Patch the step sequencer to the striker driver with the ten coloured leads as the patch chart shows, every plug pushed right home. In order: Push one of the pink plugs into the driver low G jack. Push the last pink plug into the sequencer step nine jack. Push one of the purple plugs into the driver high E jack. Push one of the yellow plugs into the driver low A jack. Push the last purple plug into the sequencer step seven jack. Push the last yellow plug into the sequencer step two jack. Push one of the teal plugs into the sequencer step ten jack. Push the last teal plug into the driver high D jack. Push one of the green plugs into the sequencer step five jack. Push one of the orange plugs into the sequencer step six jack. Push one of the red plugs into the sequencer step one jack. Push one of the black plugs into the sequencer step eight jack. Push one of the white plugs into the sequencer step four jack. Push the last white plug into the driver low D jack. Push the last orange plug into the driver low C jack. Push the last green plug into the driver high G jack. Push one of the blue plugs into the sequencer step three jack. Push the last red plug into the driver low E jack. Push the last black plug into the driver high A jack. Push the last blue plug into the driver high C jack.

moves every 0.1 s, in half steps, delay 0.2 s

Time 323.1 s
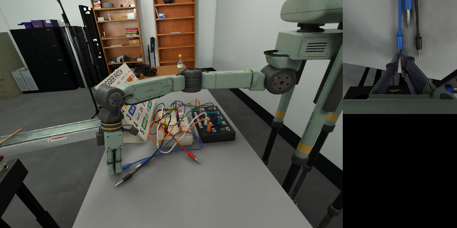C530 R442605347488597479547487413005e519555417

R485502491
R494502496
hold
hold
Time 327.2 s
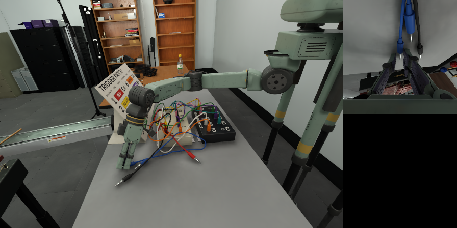C530 R452605356466585460539473412018e526566452

R529500512
R529502512
hold
R507504501
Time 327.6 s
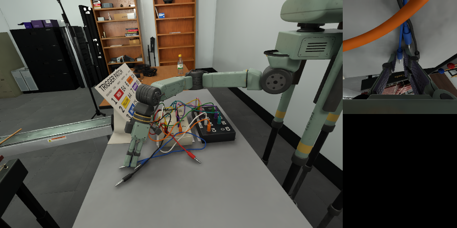C530 R457605358466585460539473412018e528567456

hold
R500502500500500500482
hold
hold
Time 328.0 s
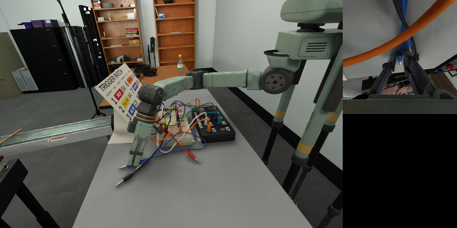C530 R458606359466585460539474412018e529567458

hold
R500500500
hold
hold
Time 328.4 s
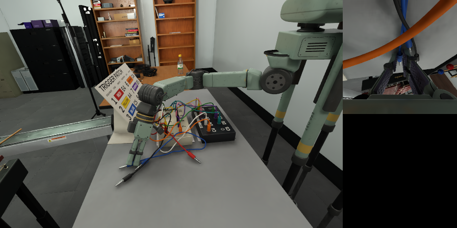C530 R458606359466585460539473412013e529567458

hold
R489492494
R476484488
R461474477
R452468466
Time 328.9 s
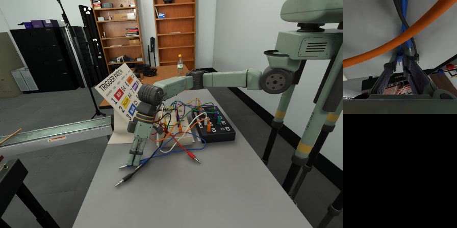C530 R458605358466585460539473412013e528567457

R448462452
R450464445
R453464443
R460470449
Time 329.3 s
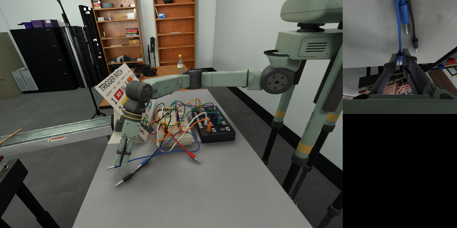C530 R449599352467585460539473412013e524562447

R471476460
R479484470
R487490484
hold
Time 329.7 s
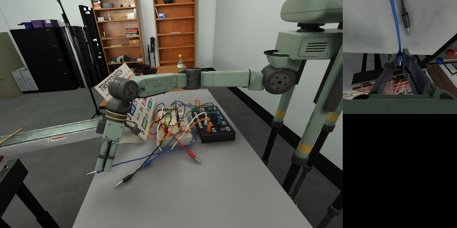C530 R440593342467585460539473412013e520557433

hold
hold
hold
R499500498
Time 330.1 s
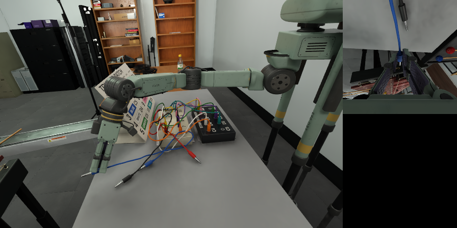C530 R438592340466585460539474412013e519556430

hold
hold
hold
hold
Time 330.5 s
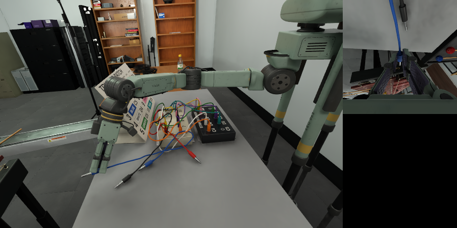C530 R438592340466585460539474412013e519556430

hold
hold
hold
hold
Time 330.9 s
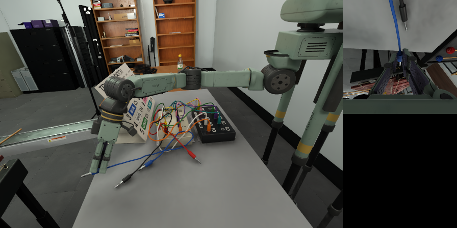C530 R438592340466585460539474412013e519556430

R503484501
R507466501
R517448504502508495500
R526440505505516491500
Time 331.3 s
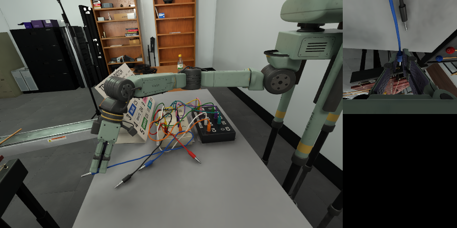C530 R439590340466585460539473412013e519555430

R528440506507524486500
R528450506510530483500
R525462507509534479500
R523466510508536477500
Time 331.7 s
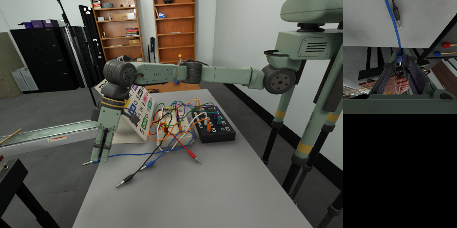C530 R443580341467588465528474408013e520548429

R525468514506534478500
R526468515504534479500
R526468517504536477500
R525470520502534478500
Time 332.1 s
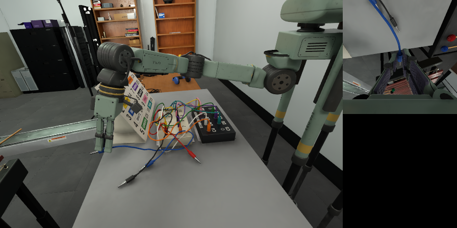C530 R448572343473594477502477403013e520540423

R528472521500534478500
R529474525500534478500e501494497
R529474529497534477500e503494507
R530476531495534478500e502494516
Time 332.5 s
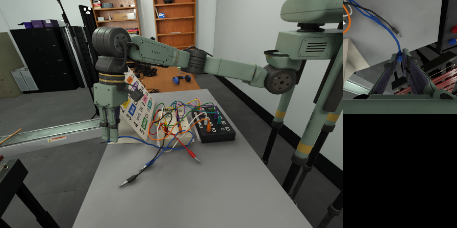C530 R454566347483597483474479406013e521535421

R529476536494536479500
R529478536492534480500
R529480540492534480500
R530482542490534480500
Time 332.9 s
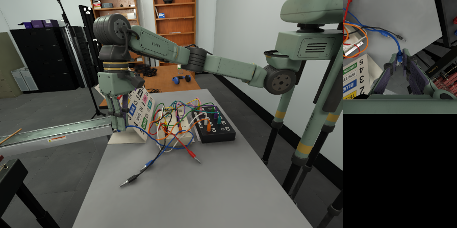C530 R460561353493598482449482416013e522534424

R531482544488536481500
R530484546488536481500e512500566
R528488547486534482500e519492572
R528488549484534483500
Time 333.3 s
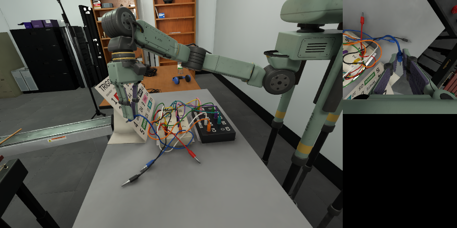C530 R467557362501597474425484435013e524535438

R528492549483534485500
R527492550481534486500
R527496550481534486500
R525496552482536488500
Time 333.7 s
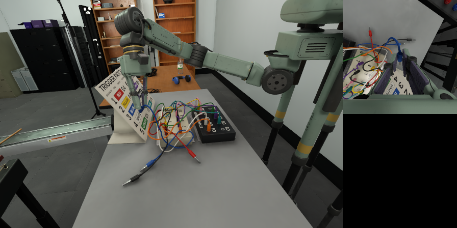C530 R473555371504594465412486455013e528535451

R525498552481534490500
R523502551481534490500
R522504549479534491500
R522506549478534494500
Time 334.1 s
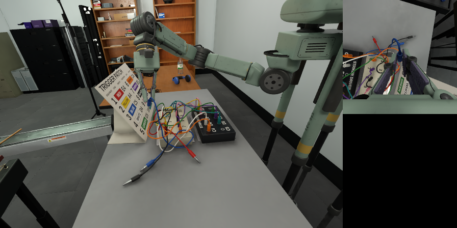C530 R478554381500588452403489479013e535541467

R520508548479534496500
R520510548480536497500
R518512544480536497500
R517514543478534500500
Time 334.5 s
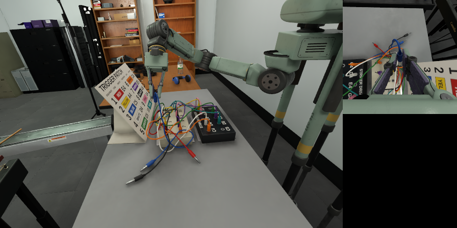C530 R483555391490580441401492506013e546549482

R514516540478534500500
R513520538479534502500
R512520534480534504500
R511522532481534506500
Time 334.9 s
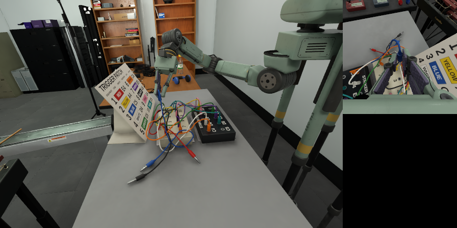C530 R487559400472569434406495535013e564561496

R509526529481534506500
R509528527481534508500
R509534527482536509500
R506540526484534509500
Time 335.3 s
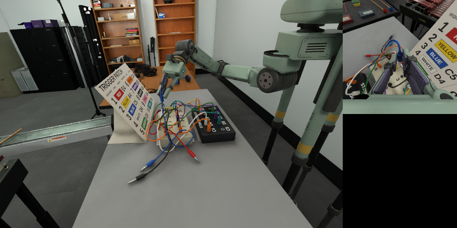C530 R489564407452558434418498557013e579572502

R504550520488526507500
R500556517491518506500
R500550511
R500536506
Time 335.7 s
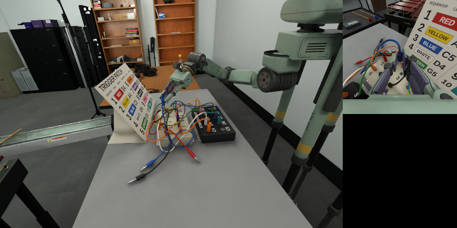C530 R490573411435548441432499573013e591583503

R499522503
hold
hold
hold
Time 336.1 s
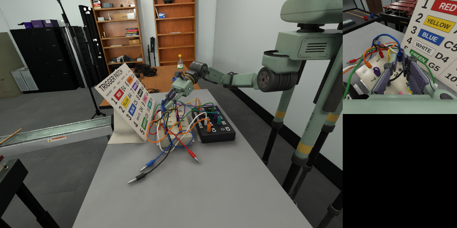C530 R490579413434547442434500575013e594587502

R500500500500502500500
hold
hold
hold
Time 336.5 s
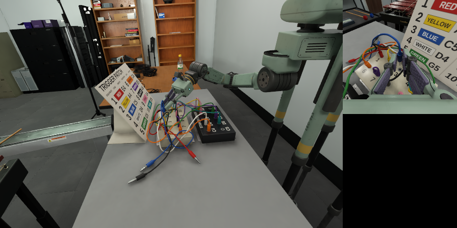C530 R490579412433547442434500575013e594587502

R502512504496500502500
R505526507494500500500
R504530505
R501528502
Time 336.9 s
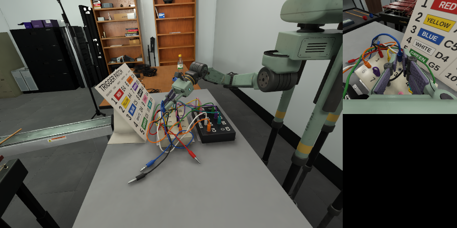C530 R490581413433546442434500575013e596590501

R500528500
R501528502503502497500
R501522502509502490500
R498514501518500480500
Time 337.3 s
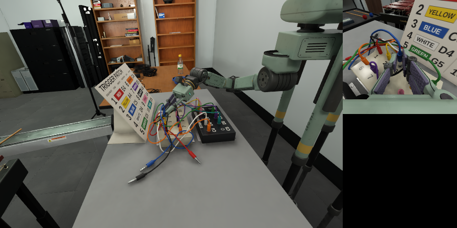C530 R491587413433545441434502575013e599594500

R497508499524500473500
R499506498527500472500
R500508500529500471500
R500508500526500472500
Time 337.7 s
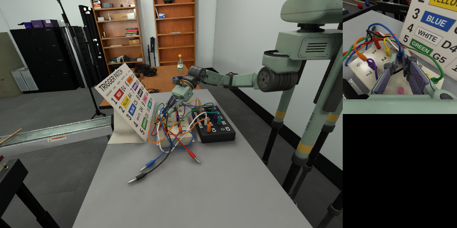C530 R491589413439558446435502576013e592585502

R498512501516500481500
R500520500
R500528500503500497500
R500532500
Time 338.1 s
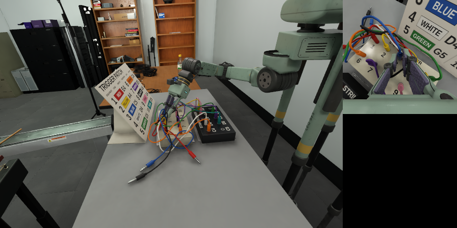C530 R490589413450575456435501576013e581570503

R500530500
R500526500
hold
R498526501
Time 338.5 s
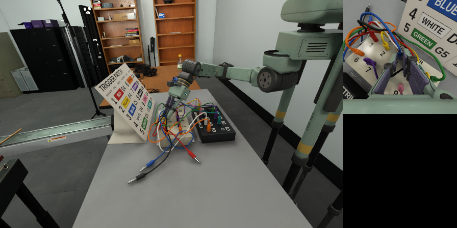C530 R491592413449574456435500576013e582572503

hold
hold
R500510500503500497500
R500494500502500499500
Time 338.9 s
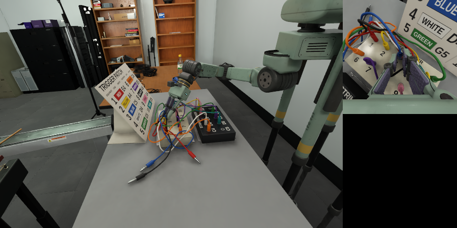C530 R491592413449574456435500576013e582572503

R500480500500500500500
R500468500
R500454500
R500450500
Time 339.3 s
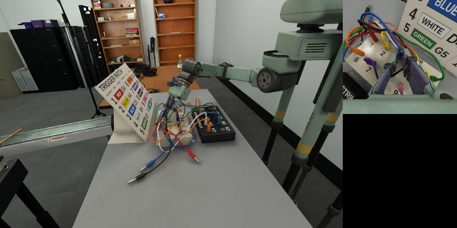C530 R491591413450575457435500576013e581571503

R494454496
R487460490500498500500
R490474491
R497490497
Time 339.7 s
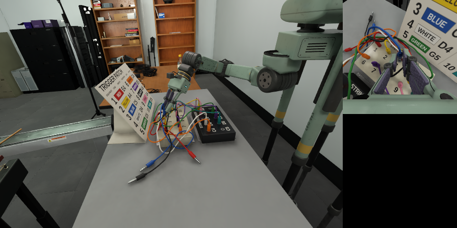C530 R490581413449574457435500576013e579565503

hold
hold
hold
hold
